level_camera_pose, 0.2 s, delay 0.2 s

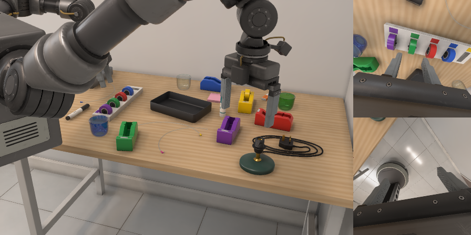R 156 352 729, 0 100 0, 66 0 -75, 110. L -276 536 1373, 24 97 -8, 31 0 95, 46. Base. Camera 659, 0 45 89, 100 -1 0
R539588432500600500566500425110 L431634593524597492531500595046 B500500500

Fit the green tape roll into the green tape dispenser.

L434639592525596492532499595046
